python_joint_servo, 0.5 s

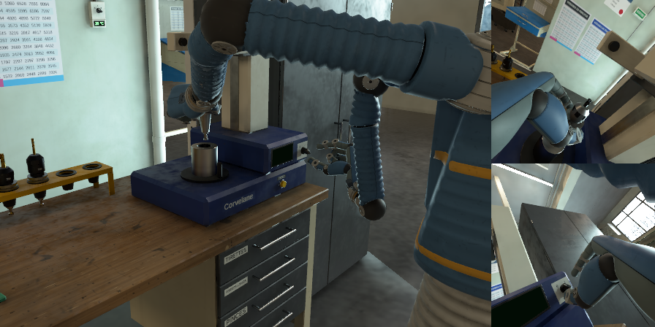R joints 83 -23 -3 94 58 116 68, 679 -226 150, 100 0 0, 1 -80 60, 23, tips 26 41 198, 28 109 200, 11 70 120, -18 65 107. L joints 107 39 52 89 1 12 3, 907 134 336, 30 -83 -47, -94 -35 2, 33, tips 25 -33 198, 27 -114 200, 11 -72 101, -19 -69 90. Torso joints 340. Camera -203 1181 636, 63 -71 -31, -75 -66 1
right.servo_j([1.454, -0.409, -0.058, 1.633, 1.016, 2.030, 1.194])
right.gripper.move(0.023)
right.move_thumb(0.026, 0.041, 0.198)
right.move_index(0.028, 0.109, 0.200)
right.move_middle(0.011, 0.070, 0.120)
right.move_ring(-0.018, 0.065, 0.107)
left.servo_j([1.871, 0.680, 0.902, 1.557, 0.010, 0.213, 0.047])
left.gripper.move(0.033)
left.move_thumb(0.025, -0.033, 0.198)
left.move_index(0.027, -0.114, 0.200)
left.move_middle(0.011, -0.072, 0.101)
left.move_ring(-0.019, -0.069, 0.090)
torso.move(0.340)

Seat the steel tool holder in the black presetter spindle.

right.move_index(0.027, 0.109, 0.200)
left.servo_j([1.697, 0.700, 1.026, 1.505, -0.096, 0.217, 0.040])
left.gripper.move(0.018)
left.move_thumb(0.031, -0.059, 0.193)
left.move_index(0.031, -0.089, 0.195)
left.move_middle(0.011, -0.072, 0.102)
